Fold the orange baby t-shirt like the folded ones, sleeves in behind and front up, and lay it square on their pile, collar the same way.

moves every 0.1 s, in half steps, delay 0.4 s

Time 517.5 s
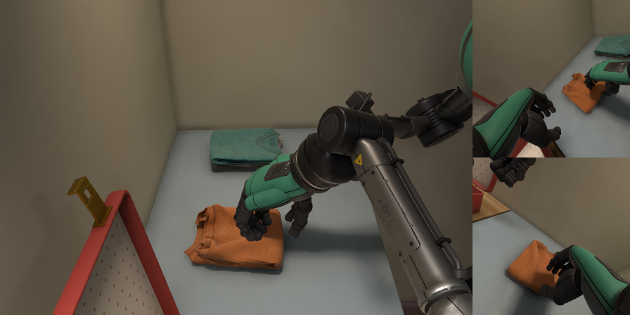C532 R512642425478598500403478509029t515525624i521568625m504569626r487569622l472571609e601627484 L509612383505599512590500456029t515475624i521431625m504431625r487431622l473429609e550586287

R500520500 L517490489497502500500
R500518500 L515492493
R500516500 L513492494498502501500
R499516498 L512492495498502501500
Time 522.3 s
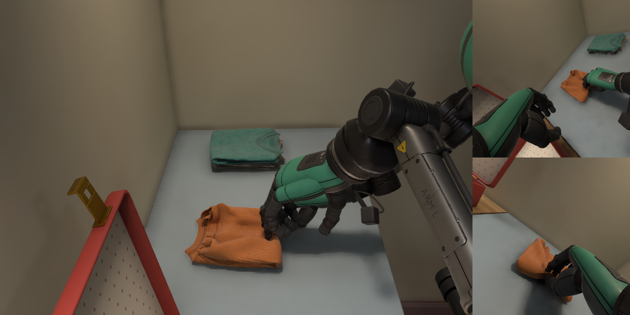C532 R511652424456590504411456508000t517545621i523558626m505556625r487551622l473553609e612628484 L518607377504600508588500452029t515475624i521431625m504431625r487431622l473429609e554583281

R496476501499500496500
R494474499499500496500
R494472499499500493500
R493468501499498493500
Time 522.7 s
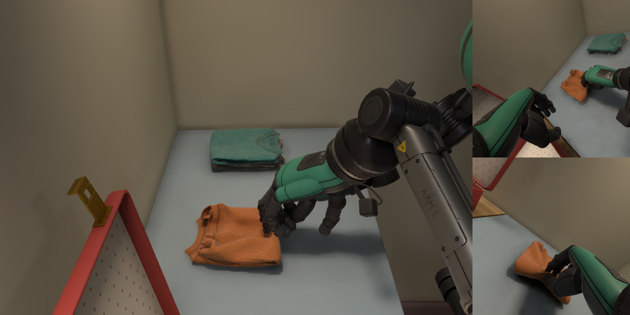C532 R510648424458591504410458508000t517545621i523558626m505556625r487551622l473553609e610628484 L518607377504600508588500452029t515475624i521431625m504431625r487431622l473429609e554583281

R490466500499498493500
R488464502498500491500
R488462502500500490500e458496496
R488460502500498490500
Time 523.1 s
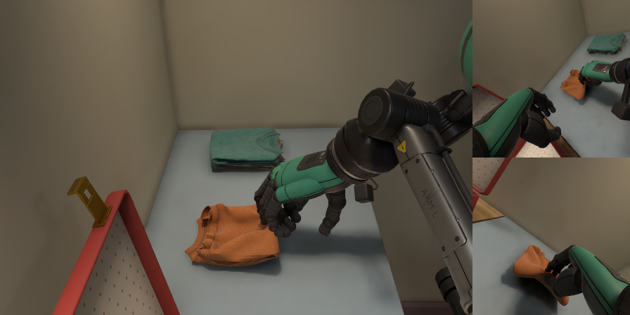C532 R509642424462592504408462509000t517545621i523558626m505556625r487551622l473553609e606628483 L518607377504600508588500452029t515475624i521431625m504431625r487431622l473429609e554583281

R488460502500498490500
R488460502500500490500
R488460502500500490500
R490460503500500490500
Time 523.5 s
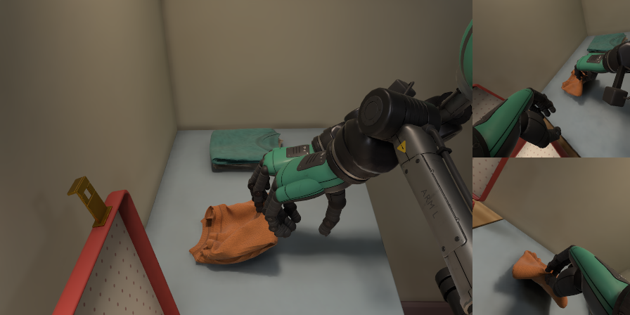C532 R507635425468595503406467508000t517545621i523558626m505556625r487551622l473553609e599628482 L518607377504600508588500452029t515475624i521431625m504431625r487431622l473429609e554583281

R493460504498498488500
R494462505500498490500
R494462505500500490500
R495464507500500490500
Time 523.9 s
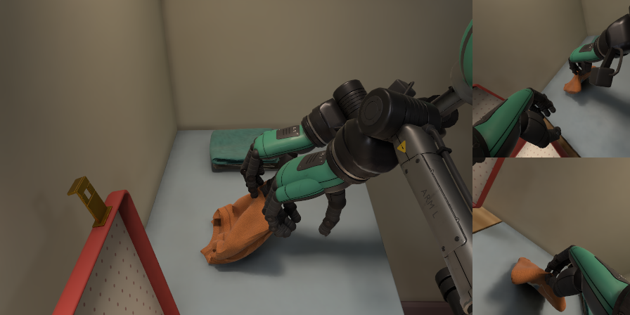C532 R504627425475597502404474508000t517545621i523558626m505556625r487551622l473553609e590627480 L518607377504600508588500452029t515475624i521431625m504431625r487431622l473429609e554583281

R495464507500500490500
R495466507498500491500
R495468507498500491500
R496470508500498490500
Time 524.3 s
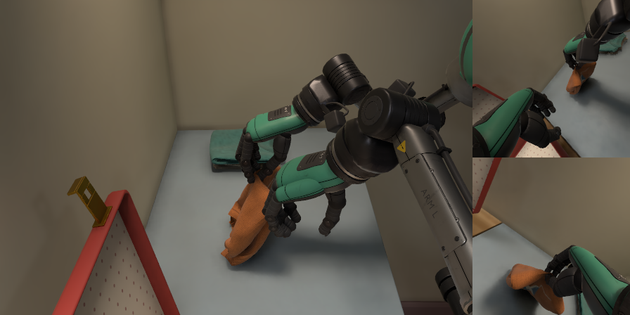C532 R503619426482598502402482507000t517545621i523558626m505556625r487551622l473553609e582626477 L518607377504600508588500452029t515475624i521431625m504431625r487431622l473429609e554583281

R496470508500498490500
R496472508499500493500
R496474508499500493500e477478503
R498476507499500493500e478474511
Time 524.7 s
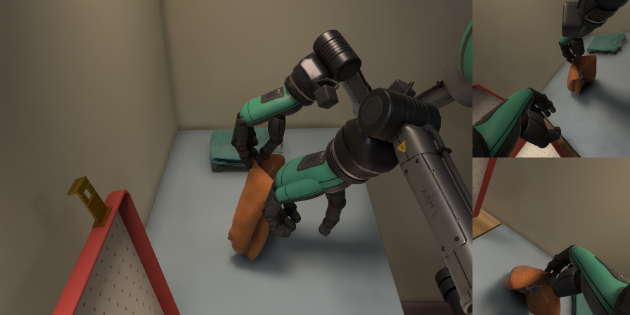C532 R502612428489599501401488507000t517545621i523558626m505556625r487551622l473553609e575623475 L518607377504600508588500452029t515475624i521431625m504431625r487431622l473429609e554583281

R498476507499500493500e479472512 Le500492497
R498480507499500493500e482476510
R497480505499498496500e485476510
R499484506499498496500e489480509
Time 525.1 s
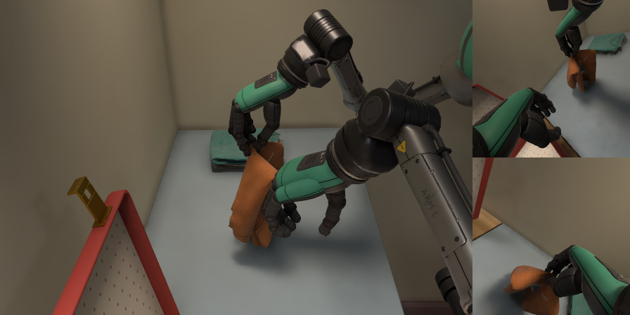C532 R502607429495600500400495507000t517545621i523558626m505556625r487551622l473553609e569619474 L518607377504600508588500452029t515475624i521431625m504431625r487431622l473429609e554583281

R500490503500500497500e494486505
hold
hold
hold
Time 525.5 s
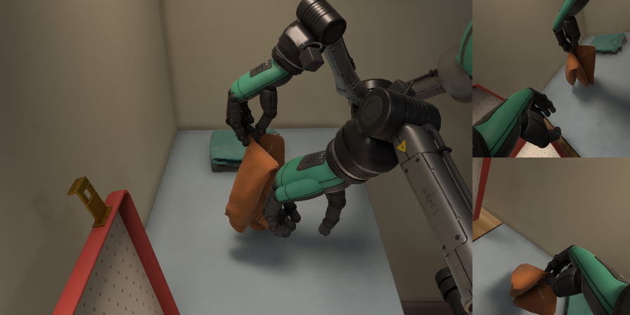C532 R501603431499600500400499506000t517545621i523558626m505555625r487551622l473553609e565614477 L518607377504600508588500452029t515475624i521431625m504431625r487431622l473429609e554582281

hold
hold
hold
hold
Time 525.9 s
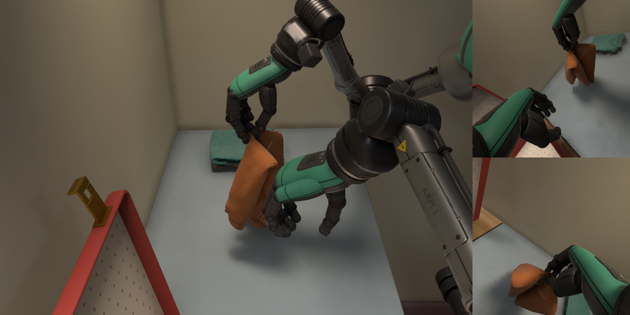C532 R501602431500600500400500506000t517545621i523558626m505555625r487551622l473553609e564612477 L518607377504600508588500452029t515475624i521431625m504431625r487431622l473429609e554581281

hold
hold
hold
hold
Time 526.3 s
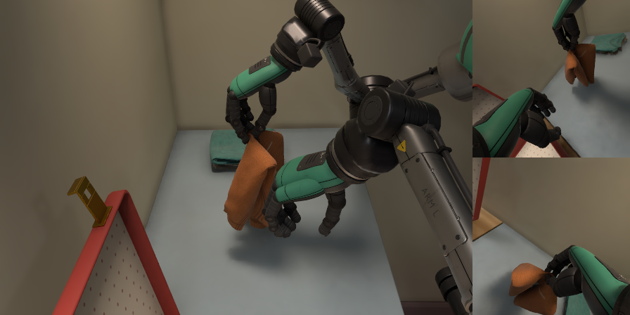C532 R501602431500600500400500506000t517545621i523558626m505555625r487551622l473553609e564612477 L518607377504600508588500452029t515475624i521431625m504431625r487431622l473429609e554581281

hold
hold
hold
R502498509
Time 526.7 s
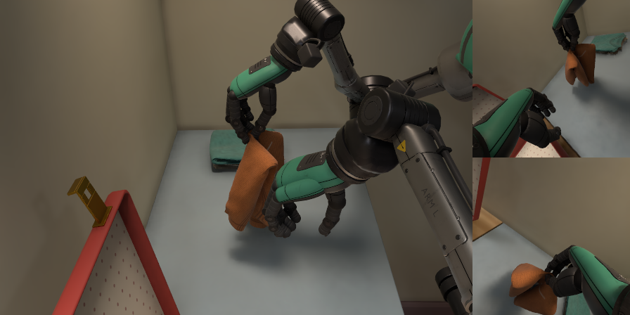C532 R501602431500600500400500506000t517545621i523558626m505555625r487551622l473553609e564612477 L518607377504600508588500452029t515475624i521431625m504431625r487431622l473429609e554581281

R503496516500498500500e508490522
R504494520e511484530
R502494522500498500500e513484528
R503494523500498500500e516484528
R505496525500498500500e517484530
R504494527500498500500e521480535
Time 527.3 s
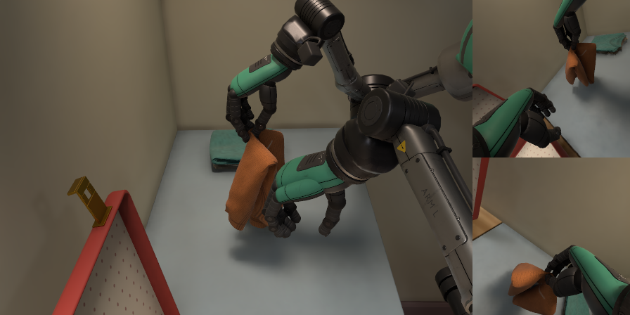C532 R501602432500600500400500506000t517545621i523558626m505555625r487551622l473553609e565611479 L518607377504600508588500452029t515475624i521431625m504431625r487431622l473429609e554581281

R503494529500498500500e525472539
R504494530500496500500e527468542
R507494533e531468544
R508494535500498500500e534468542
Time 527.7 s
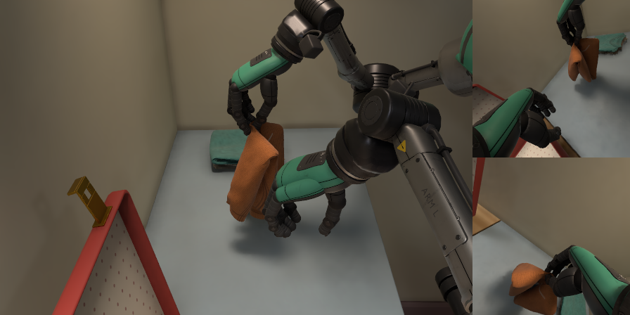C532 R502601437500600500400500504000t517545621i523558626m505555625r487551622l473553609e568608485 L518607377504600508588500452029t515475624i521431625m504431625r487431622l473429609e554582281

R507494533500498500500e534474532
R506494536500496500500
R508494538500496500500
R507496540500496500500
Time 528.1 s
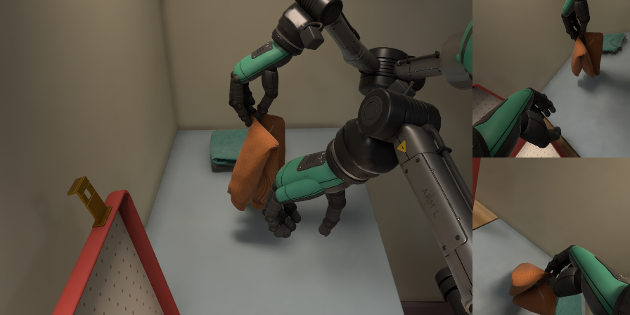C532 R503600444500600500400500502000t517545621i523558626m505555625r487551622l473553609e574602494 L518607377505600508588500452029t515475624i521431625m504431625r487431622l473429609e554582281

R507496540
R509496542500496500500
R509496542
R509498542500496500500
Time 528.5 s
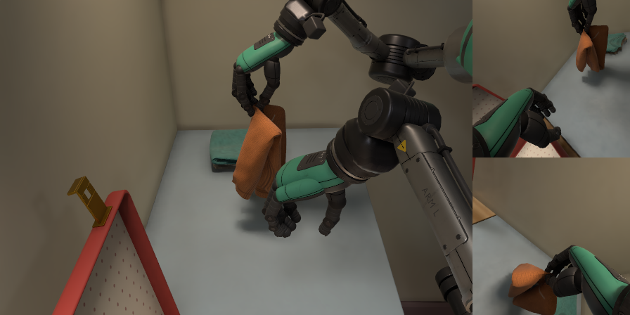C532 R504599451500600500400500500000t517545621i523558626m505555625r487551622l473553609e581598500 L518607377504600508588500452029t515475624i521431625m504431625r487431622l473429609e554581281

R510498544
R510498544502496499500
R510498544502496499500
R510500544
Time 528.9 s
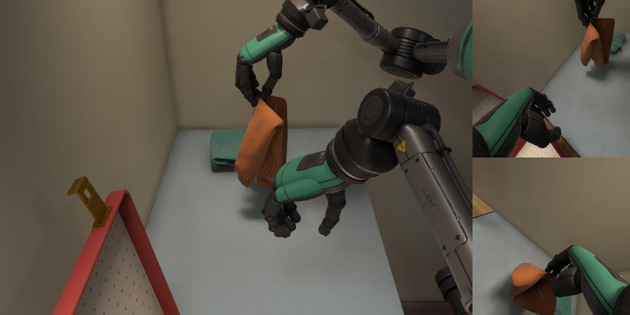C532 R506598460500600500400500497000t517545621i523558626m505555625r487551622l473553609e588596504 L518607377504600508588500452029t515475624i521431625m504431625r487431622l473429609e554581281

R511500545500496500500
R513500544
R512500542500496500500
R512500542
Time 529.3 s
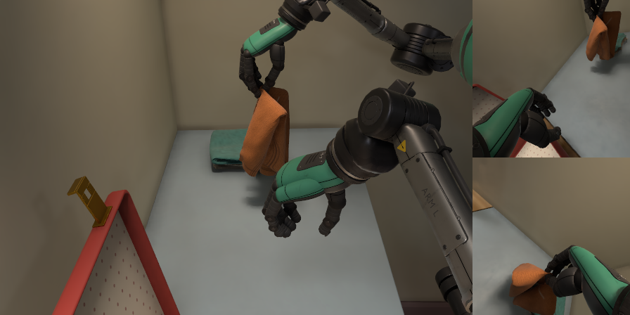C532 R508598469500600500400500494000t517545621i523558626m505555624r487551622l473553609e595595506 L518607377504600508588500452029t515475624i521431625m504431625r487431622l473429609e554581281

R510500541502496499500
R512500539
R513500538502498499500
R512500537500498500500
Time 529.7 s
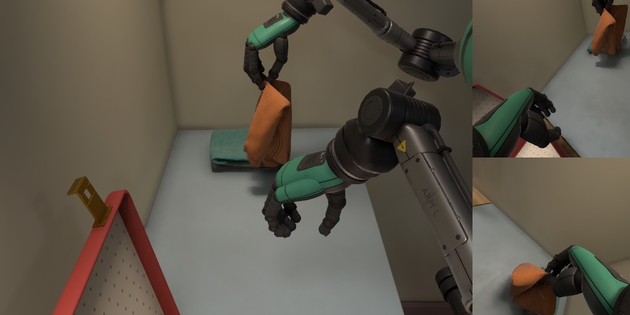C532 R510598479500600500400500492000t517545621i523558626m505555624r487551622l473553609e599599505 L518607377504600508588500452029t515475624i521431625m504431625r487431622l473429609e554581281

R511500538500496500500
R511502535
R511502532502498499500
R510502531
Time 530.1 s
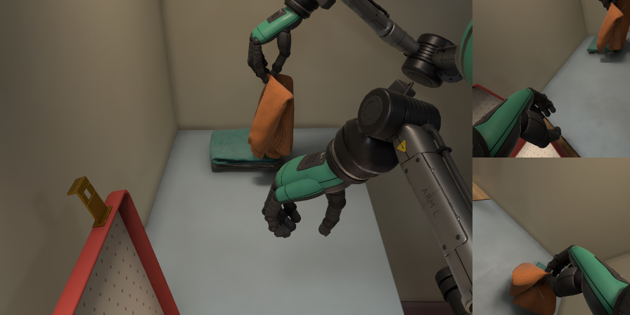C532 R513598487500600500401500490000t517545621i523558626m505555624r487551622l473553609e601601504 L518607377504600508588500452029t515475624i521431625m504431625r487431622l473429609e554581281

R509500529500498500500
R509500526
R509500524500498500500
R508502522
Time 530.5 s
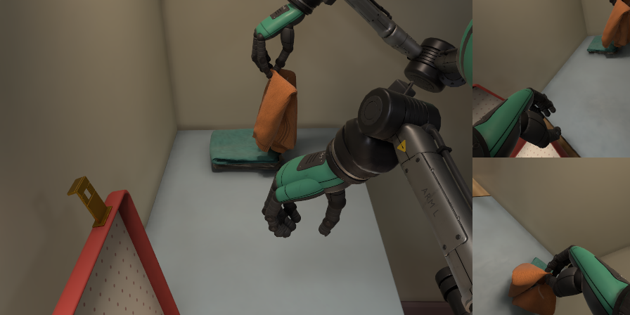C532 R515599495500600500401500488000t517545621i523558626m505555624r487551622l473553609e603604503 L518607377504600508588500452029t515475624i521431625m504431625r487431622l473429609e554581281

R507502521502498499500
R505500512
hold
R500498500
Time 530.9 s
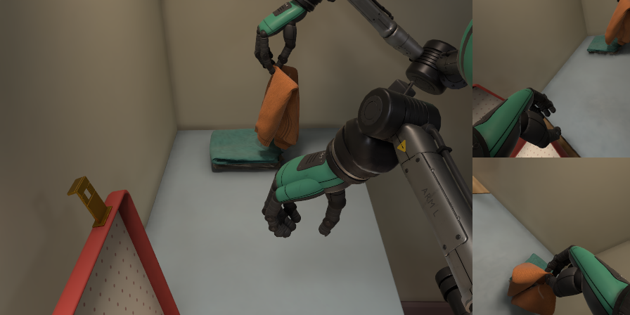C532 R517599500500600500401500486000t517545621i523558626m505555624r487551622l473553609e604605503 L518607377504600508588500452029t515475624i521431625m504431625r487431622l473429609e554581281

hold
hold
hold
R500500500498500501500
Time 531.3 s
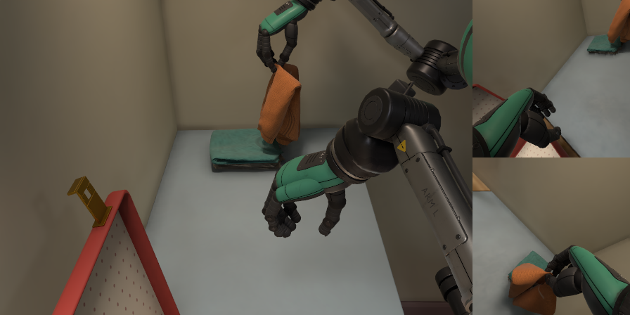C532 R518599503500600500401500485000t517545621i523558626m505555624r487551622l473553609e604605503 L518607377504600508588500452029t515475624i521431625m504431625r487431622l473429609e554581281

hold
hold
hold
hold
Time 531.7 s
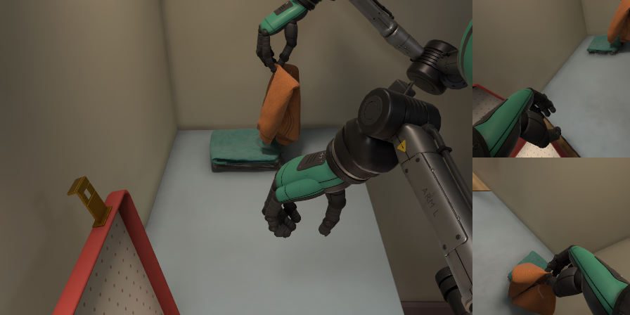C532 R517599503500600501401500485000t517545621i523558626m505555624r487551622l473553609e604605503 L518607377504600508588500452029t515475624i521431625m504431625r487431622l473429609e554581281

hold
hold
hold
hold
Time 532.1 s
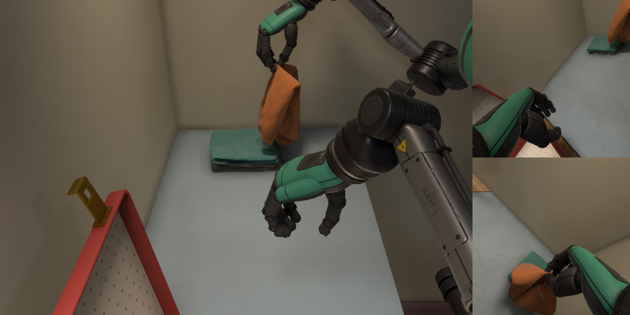C532 R517599503500600500401500485000t517545621i523558626m505555624r487551622l473553609e604605503 L518607377504600508588500452029t515475624i521431625m504431625r487431622l473429609e554581281

hold
hold
hold
hold
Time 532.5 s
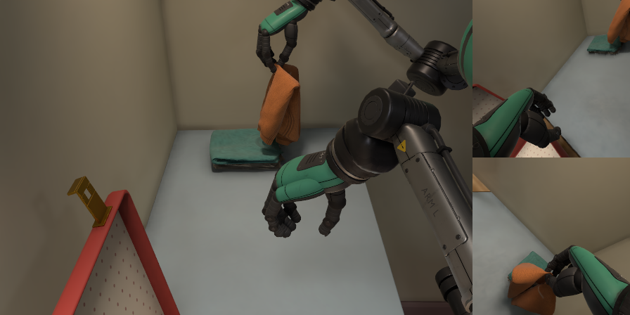C532 R517599503500600500401500485000t517545621i523558626m505555624r487551622l473553609e604605503 L518607377504600508588500452029t515475624i521431625m504431625r487431622l473429609e554581281

hold
hold
hold
hold
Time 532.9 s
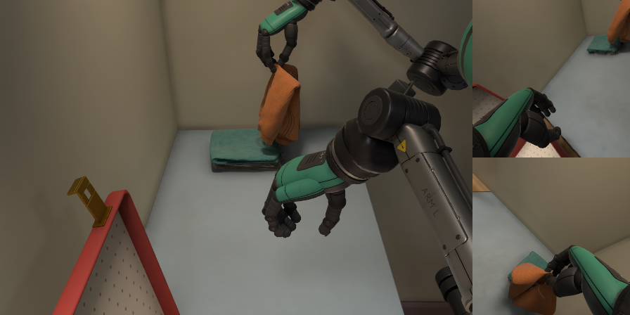C532 R517599503500600500401500485000t517545621i523558626m505555624r487551622l473553609e604605503 L518607377504600508588500452029t515475624i521431625m504431625r487431622l473429609e554581281

hold
hold
hold
hold
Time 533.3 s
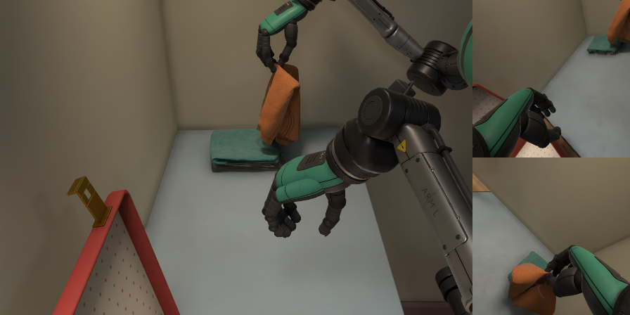C532 R517599503500600500401500485000t517545621i523558626m505555624r487551622l473553609e604605503 L518607377504600508588500452029t515475624i521431625m504431625r487431622l473429609e554581281

R504502499
R507504499
R507508499500500497500
R506508501
R506510501
R504510499
R504510499502500499500
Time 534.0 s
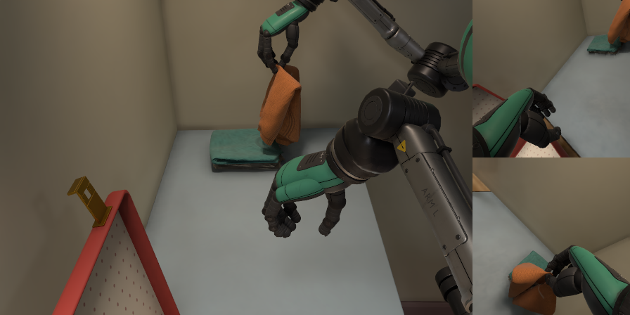C532 R518600503500600500401500486000t517545621i523558626m505555624r487551622l473553609e605606502 L518607377504600508588500452029t515475624i521431625m504431625r487431622l473429609e554581281

R502510499500500497500
R498514501500500497500
R496514501500500497500
R494514502501500494500
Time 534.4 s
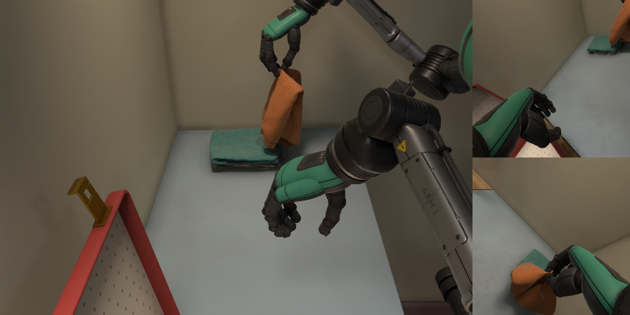C532 R519602503501600500401501485000t517545621i523558626m505555624r487551622l473553609e606607502 L518607377504600508588500452029t515475624i521431625m504431625r487431622l473429609e554581281

R493510501501500494500
R488508502501500494500
R484504500502500496500
R482502500502502496500
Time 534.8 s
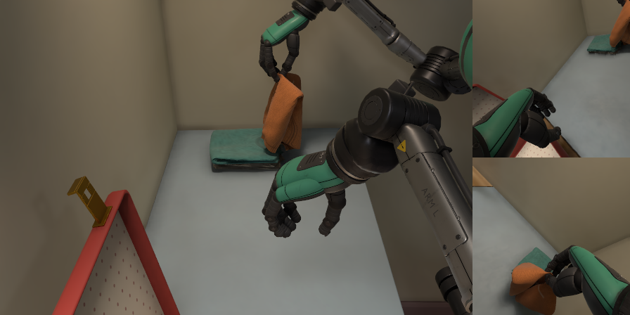C532 R519605503503600500401503485000t517545621i523558626m505555624r487551622l473553609e606608501 L518607377504600508588500452029t515475624i521431625m504431625r487431622l473429609e554581281

R479502499501502494500
R477502501501502494500
R476504502501502494500
R474504500501502494500
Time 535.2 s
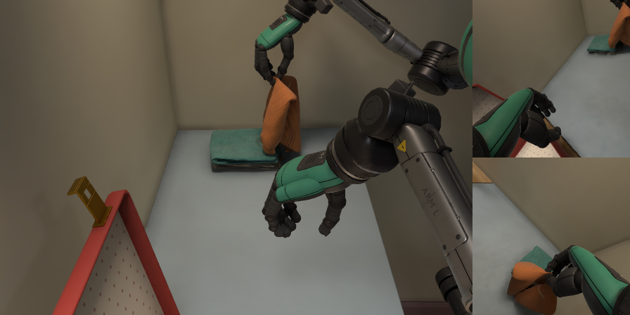C532 R516607503508600501401508486000t517545621i523558626m505555624r487551622l473553609e605605503 L518607377504600508588500452029t515475624i521431625m504431625r487431622l473429609e554581281

R474504500501502494500
R474504500501502494500
R476506502502502493500e484470508
R476506502501504494500e482472507
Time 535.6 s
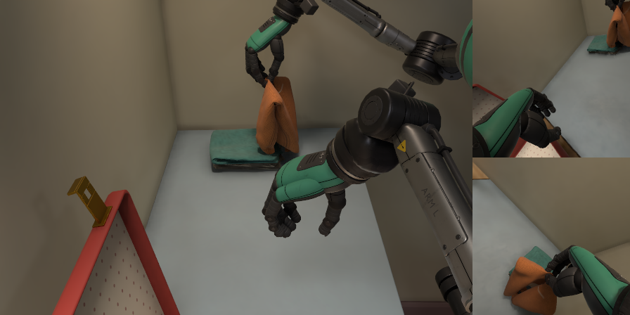C532 R512608504512599502402513487000t517545621i523558626m505555624r487551622l473553609e602600505 L518607377504600508588500452029t515475624i521431625m504431625r487431622l473429609e554581281

R476508502501504494500e478480502
R476508502501504494500
R476510502501504494500
R476512499501504494500
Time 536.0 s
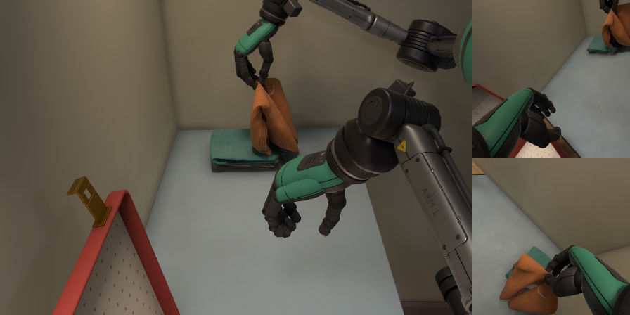C532 R507609504518598502402518489000t517545621i523558626m505555624r487551622l473553609e598593507 L518607377504600508588500452029t515475624i521431625m504431625r487431622l473429609e554581281

R477512501501502494500
R477514501501502494500
R479514499501504494500
R479514499502504496500
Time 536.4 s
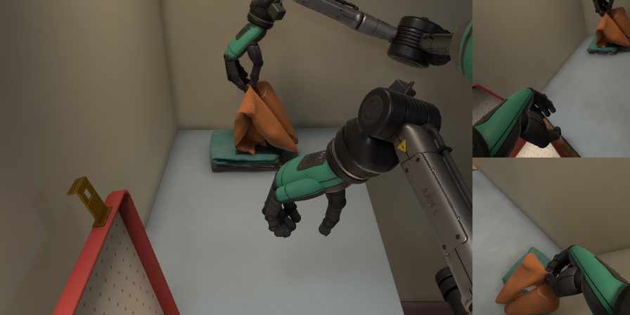C532 R502612505523597502403523492000t517545621i523558626m505555624r487551622l473553609e592591506 L518607377504600508588500452029t515475624i521431625m504431625r487431622l473429609e554581281

R479514499502504496500
R480516501501504494500
R483516501
R484516500500502497500
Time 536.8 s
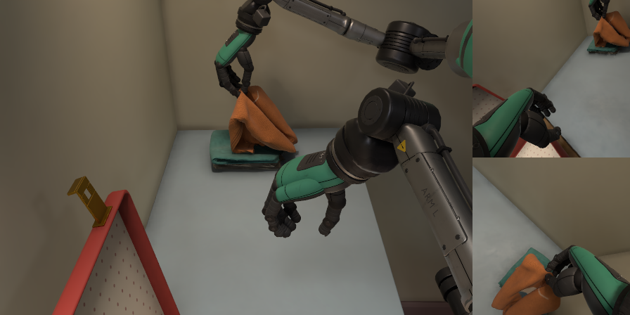C532 R497614504527596501404527494000t517545621i523558626m505555624r487551622l473553609e585593504 L518607377504600508588500452029t515475624i521431625m504431625r487431622l473429609e554581281

R484516500502502496500
R486514499
R487514500500502497500
R488514502500502497500
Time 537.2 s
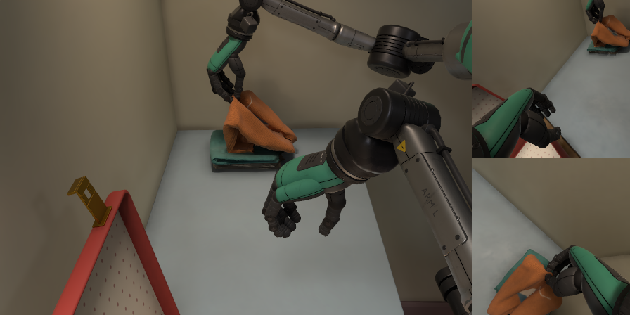C532 R493618505530595501405530496000t517545621i523558626m505555624r487551622l473553609e580594501 L518607377504600508588500452029t515475624i521431625m504431625r487431622l473429609e554581281

R488516502499502496500
R488514502
R490512500500502497500
R492512499
